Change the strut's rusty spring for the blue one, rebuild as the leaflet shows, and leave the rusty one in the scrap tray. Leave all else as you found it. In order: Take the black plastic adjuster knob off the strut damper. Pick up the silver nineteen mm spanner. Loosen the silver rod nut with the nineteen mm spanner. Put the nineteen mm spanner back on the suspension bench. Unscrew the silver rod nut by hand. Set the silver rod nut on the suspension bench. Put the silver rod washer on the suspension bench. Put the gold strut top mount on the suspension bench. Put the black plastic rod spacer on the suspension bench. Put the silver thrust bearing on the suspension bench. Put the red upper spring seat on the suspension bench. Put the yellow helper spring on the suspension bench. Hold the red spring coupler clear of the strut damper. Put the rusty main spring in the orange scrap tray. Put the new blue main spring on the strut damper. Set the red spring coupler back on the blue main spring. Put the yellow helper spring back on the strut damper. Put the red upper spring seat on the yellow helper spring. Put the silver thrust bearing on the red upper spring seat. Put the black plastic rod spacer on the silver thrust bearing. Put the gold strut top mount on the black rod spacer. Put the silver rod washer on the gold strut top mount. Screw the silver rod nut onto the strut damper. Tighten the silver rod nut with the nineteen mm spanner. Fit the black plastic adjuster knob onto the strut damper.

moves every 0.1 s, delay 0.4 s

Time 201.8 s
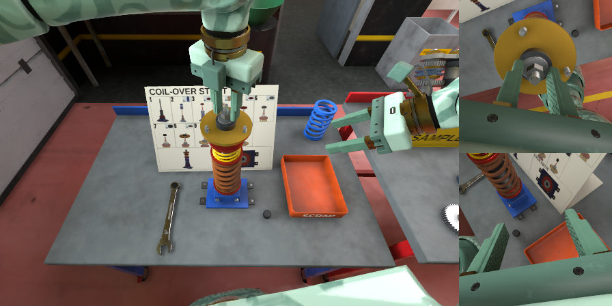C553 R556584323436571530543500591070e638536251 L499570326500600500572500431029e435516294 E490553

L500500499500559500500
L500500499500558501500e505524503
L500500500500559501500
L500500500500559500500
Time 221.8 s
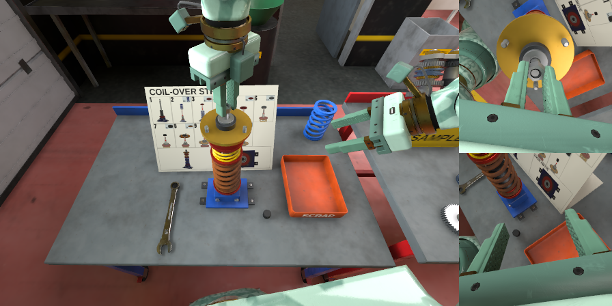C553 R556584323436571530543500591070e637536251 L499566326500600499571501571018e440498287 E490553

L473511493499518501500
L471514493499519501500
L470515492499520500500
L470517492500519500500
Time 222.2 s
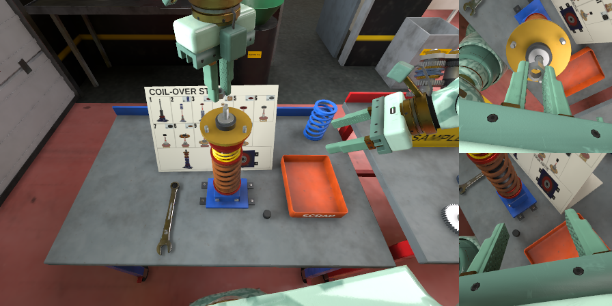C553 R556584323436571530542500591070e637536251 L495559325500600500576500565018e435496286 E490553

L470521493500519501500
L470527493500519501500
L470532493499520500500
L474532493499519500500
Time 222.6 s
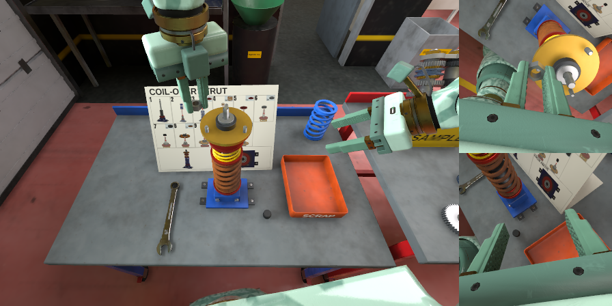C553 R556584323436571530542500591070e638536251 L483564322500600500591500541018e422501286 E490553

L481526495500519501500
L486522496500519501500
L487520496500519500500
L487522496500519500500
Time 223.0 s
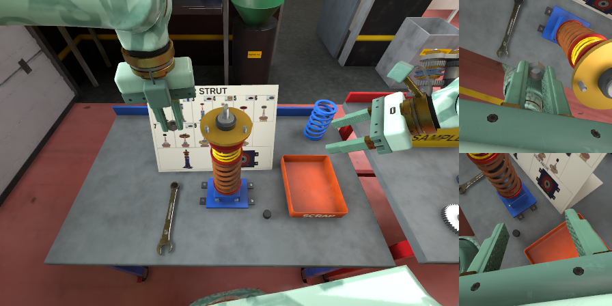C553 R556584323436571530542500591070e638536251 L469577319500600500600500510018e405514284 E490553

L487523497500519500500
L487524497500519500500
L487525496500519500500
L487526496500519501500
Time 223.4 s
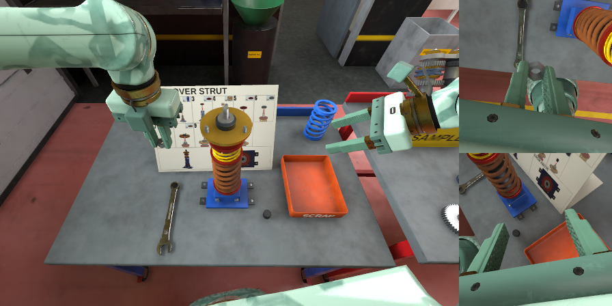C553 R556584323436571530542500591070e637536251 L462587317500600500598500481018e399523283 E490553

L487527496500519501500
L487528497500519500500
L487530496500520500500
L487530496500520500500
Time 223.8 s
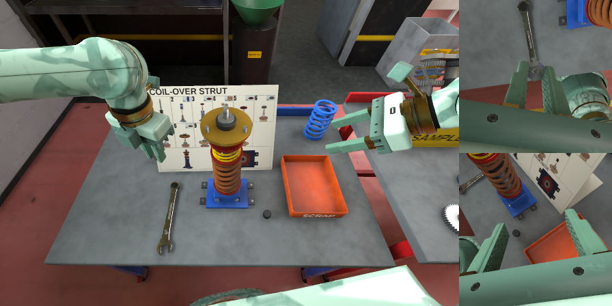C553 R556584323436571530543500591070e638536251 L458596316500600500590500457018e396530282 E490553

L487530497500519500500
L487530497500519500500
L487531496500519500500
L487530496501519500500
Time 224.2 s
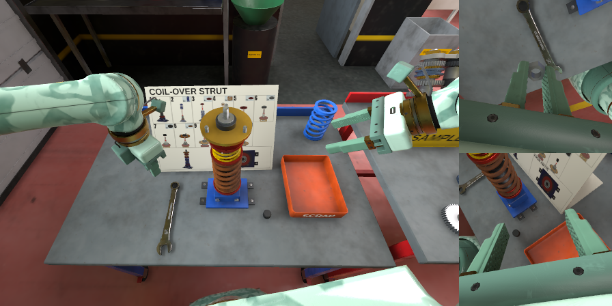C553 R556584323436571530543500591070e638536251 L451610314500600499572500430018e391542278 E490553

L487530497501519500500
L487530497500519500500
L487531497500519501500
L488530496501520500500
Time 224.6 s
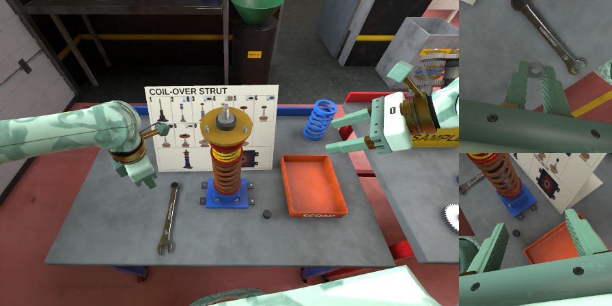C553 R556584323436571530543500591070e638536251 L446624313500600499550499413018e388552274 E490553

L488530496501520500500
L489531497500517500500
L492534498500511500500
L495533499501506500500
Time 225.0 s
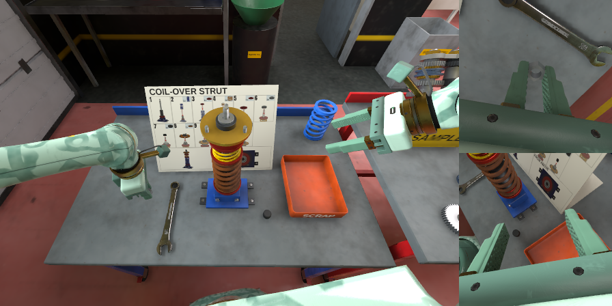C553 R556584323436571530543500591070e638536251 L441635312500600499526499404018e387558271 E490553

L498529499501503500500
L499522499
L500515500
L501509500
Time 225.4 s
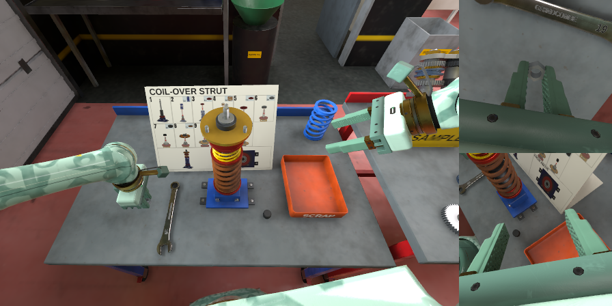C553 R556584323436571530543500591070e638536251 L437649311500600499503499400018e388565268 E490553

hold
hold
L500501499500500500520
hold
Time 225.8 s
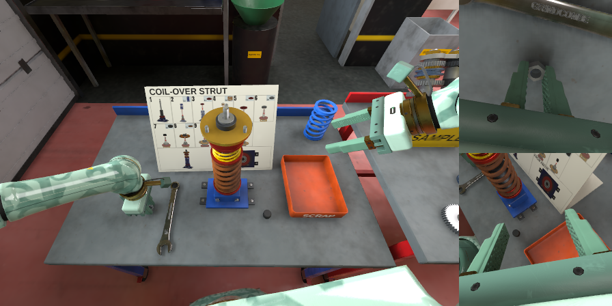C553 R556584323436571530543500591070e638536251 L436659311500600500500500400018e390570267 E490553

hold
hold
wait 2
L500498499
L500487499
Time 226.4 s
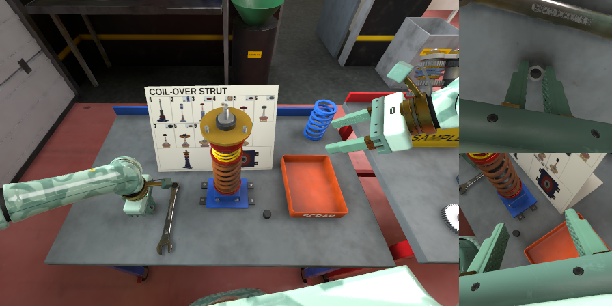C553 R556584323436571530543500591070e638536251 L436660311500600500500500400018e391571267 E490553

L500474500500499500514
L504460502500495500500
L509452502500490500500
L514448503499486500500
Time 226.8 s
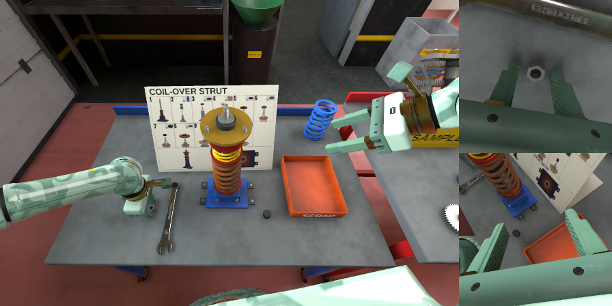C553 R556584323436571530543500591070e638536251 L436660310500600500500500400038e390570267 E490553

L517448503499482500500
L519448504499480500500
L519448504500480500500
L519448505500481500500
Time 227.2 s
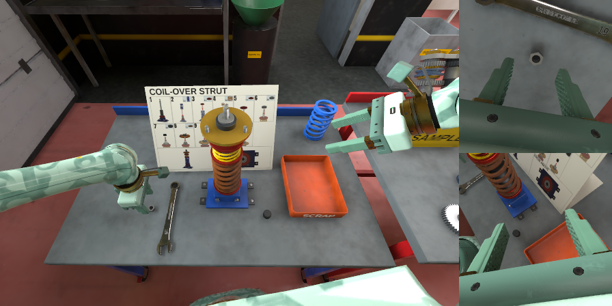C553 R556584323436571530543500591070e638536251 L439642311500600501510500400052e387561269 E490553

L518448504499480500500
L519448504499480500500
L519450504499480500500
L519452504500480500500
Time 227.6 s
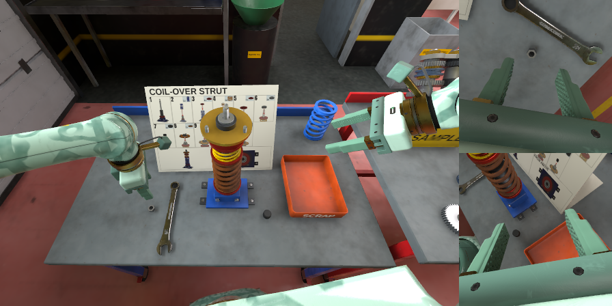C553 R556584323436571530543500591070e638536251 L446620313500600501537501407052e388549275 E490553

L519454504500480500500
L519457504500480499500
L518460504500481499500
L518464504500481500500
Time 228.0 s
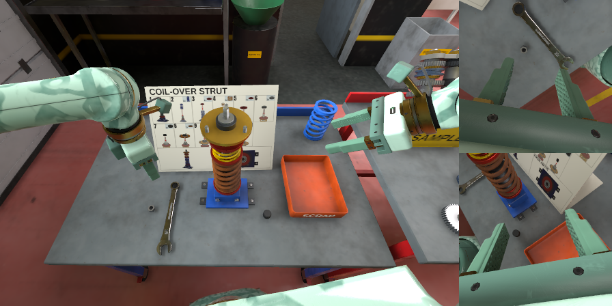C553 R556584323436571530543500591070e638536251 L453602315500600500559500420052e392537279 E490553

L519466504499481500500
L523465505500482500500
L528464506500484500500
L536466508500484500500
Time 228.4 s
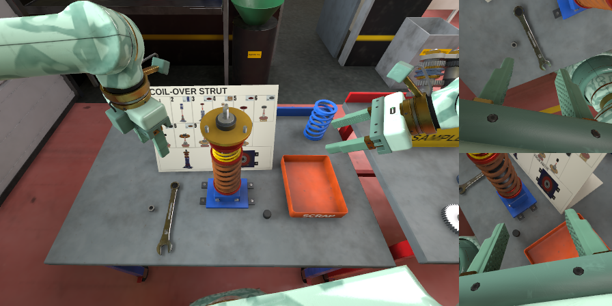C553 R556584323436571530543500591070e638536251 L461583317500600500580500440052e398522282 E490553

L543470510500483499500
L548480511500482499500
L548489511501482500500
L540498509501485500500
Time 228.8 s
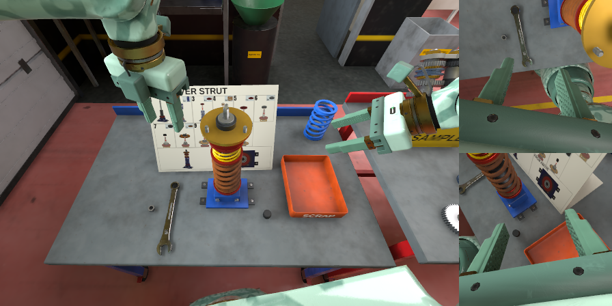C553 R556584323436571530543500591070e638536251 L473566320499600500594500466052e413506285 E490553

L529504507501489499500
L516517504501494499500
L507529502
L502531500
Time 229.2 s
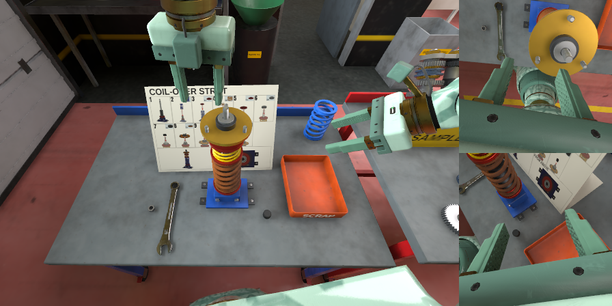C553 R556584323436571530543500590070e637536251 L492559324499600499600501492052e433500288 E490553

L500526500
L499516500
hold
hold
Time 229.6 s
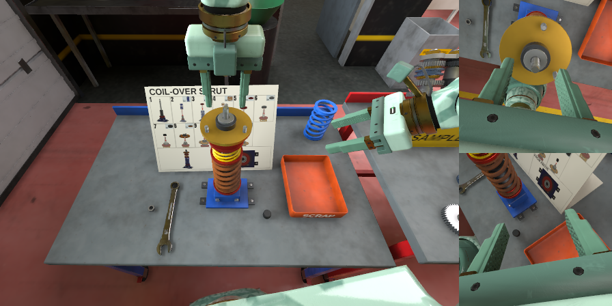C553 R556584323436571530543500591070e638536251 L499566326500600500600500500052e437504290 E490553

hold
L500499499
L499498498
hold
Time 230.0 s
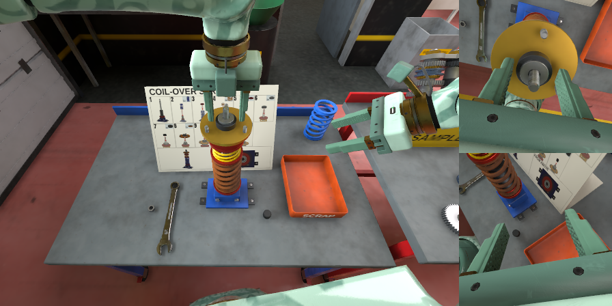C553 R556584323436571530543500591070e638536251 L499573326500600500600500500052e437508291 E490553

hold
L500500499500500500460
L500500499500500500460
L500500499500500500460
L500500500500500500490
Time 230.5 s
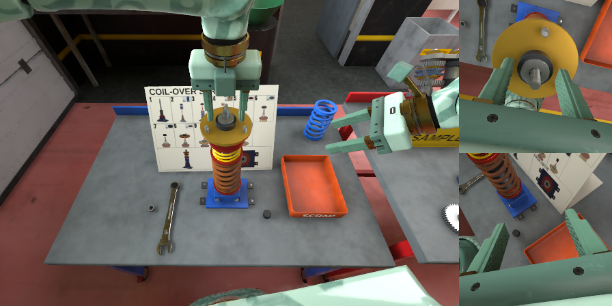C553 R556584323436571530543500591070e638536251 L498573326500600500600500500052e436507291 E490553

L500498500500500500490
L500488499500500500490
L500476499
L498467499
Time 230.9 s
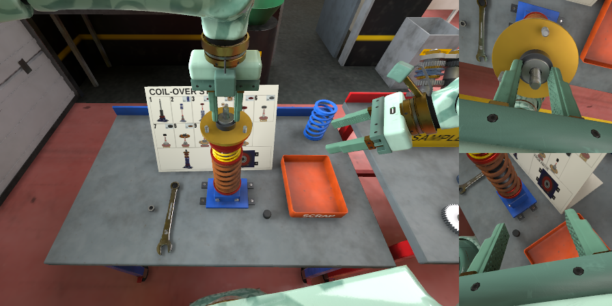C553 R556584323436571530543500591070e638536251 L499573326500600500600500500033e436507291 E490553

L496466500
L487477502
L477493504
L464507506
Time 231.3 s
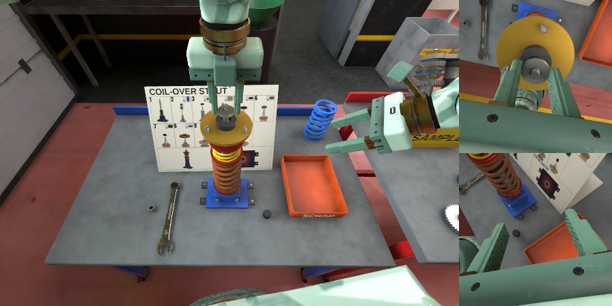C553 R556584323436571530543500591070e638536251 L498564326500600500600500500033e436503289 E490553

L454516508
L450520509
L451522509
L454527508
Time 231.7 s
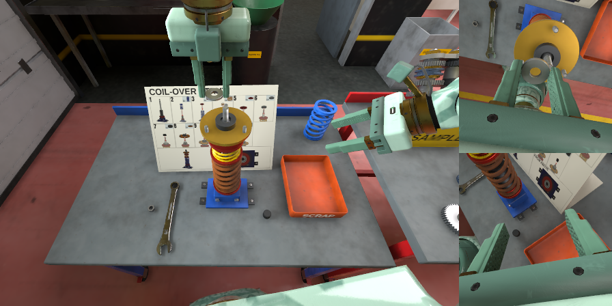C553 R556584323436571530543500591070e637536251 L489560327500600500600500500033e429501287 E490553

L456532508
L459536507
L463539506
L465542506
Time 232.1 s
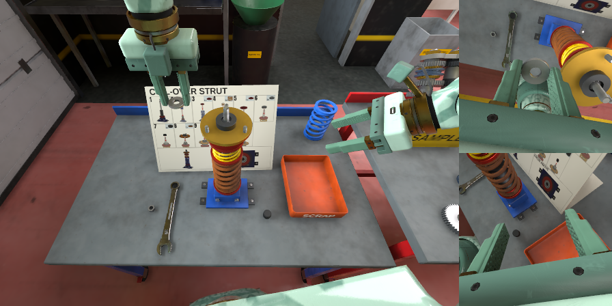C553 R556584323436571530542500591070e638536251 L469570331500600500600500500033e413508286 E490553

L467543506
L469544506
L471545505
L472547505
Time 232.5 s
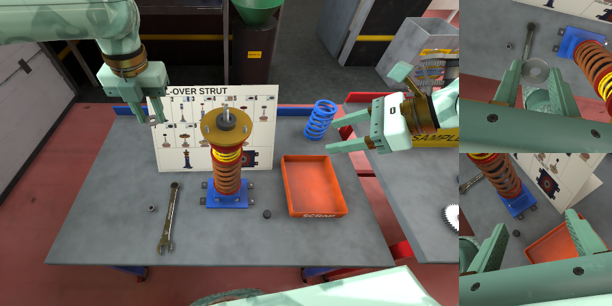C553 R556584323436571530543500591070e638536251 L454584334500600500600500500033e404517285 E490553

L473547505
L473547505
L474547504500500500500
L474548504
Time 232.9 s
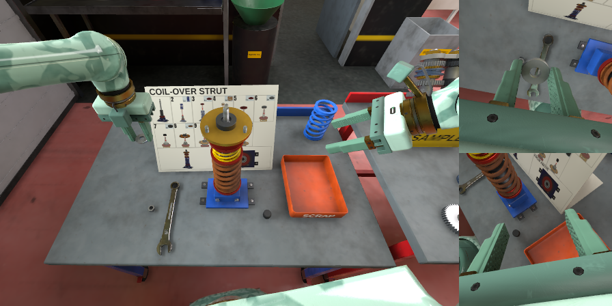C553 R556584323436571530543500591070e638536251 L441604336500600500600500500033e397529283 E490553

L475547505e503526498
L475547505
L477547505
L483544504
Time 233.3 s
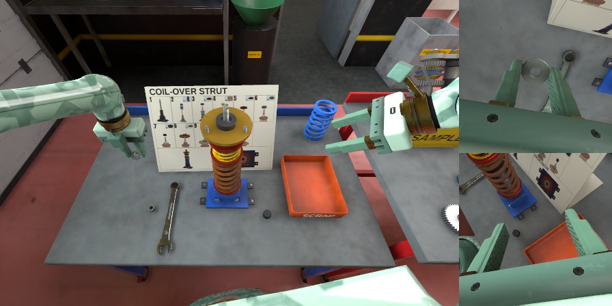C553 R556584323436571530543500591070e638536251 L430625338500600499600500500033e395542281 E490553

L489540503
L496533501
L500525501
L501517501
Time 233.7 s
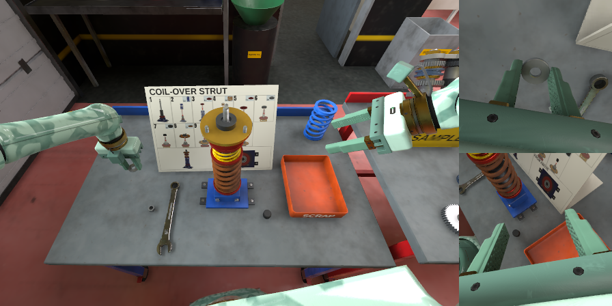C553 R556584323436571530543500590070e638536251 L419647340500600499600500500033e399558280 E490553

L501511501
L500506500
hold
hold
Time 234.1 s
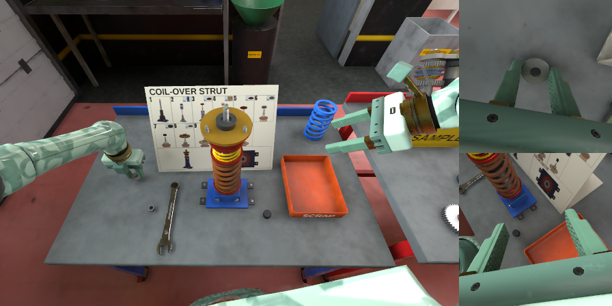C553 R556584323436571530543500591070e638536251 L417658340500600499600500500033e404565281 E490553

hold
L501500500500500500519
hold
hold
hold
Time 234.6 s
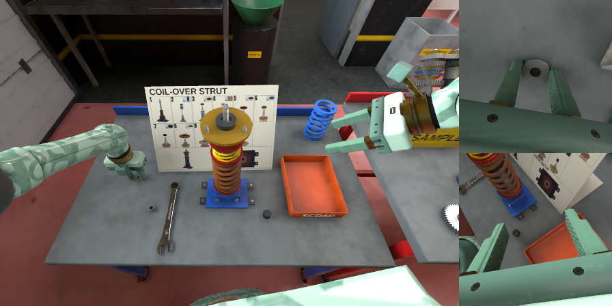C553 R556584323436571530543500591070e638536251 L417661340500600500600500500033e406567281 E490553

L500493499
L500482499
L503468499500500500510e483476500
L509456498e481468500
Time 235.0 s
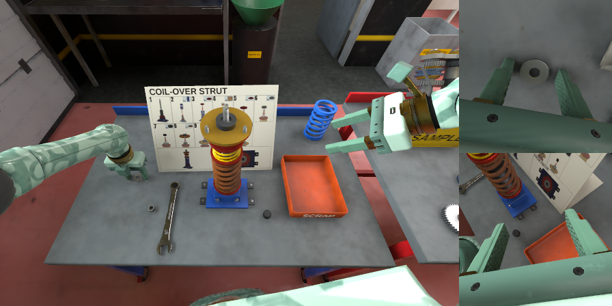C553 R556584323436571530543500591070e638536251 L417661340500600499600500500052e406567281 E490553

L517450496
L524450495
L528452494
L530452495
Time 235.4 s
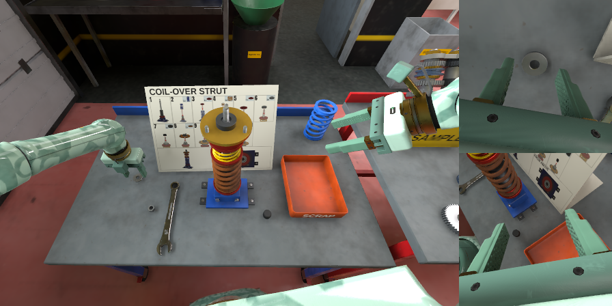C553 R556584323436571530542500591070e638536251 L418654340500600500600500500061e401562281 E490553

L530451494
L530451494
L530451494e507468506
L531452495e511466507
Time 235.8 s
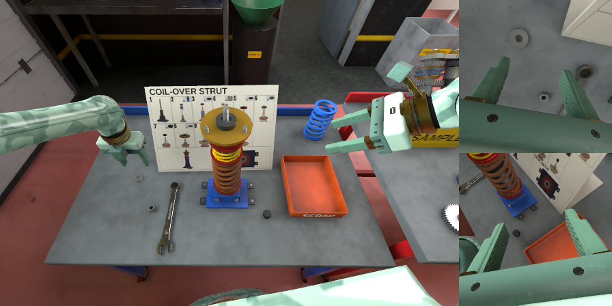C553 R556584323436571530542500591070e638536251 L429630338500600500600500500062e395546281 E490553

L531452494e512468506
L531453494
L531452494
L532453494
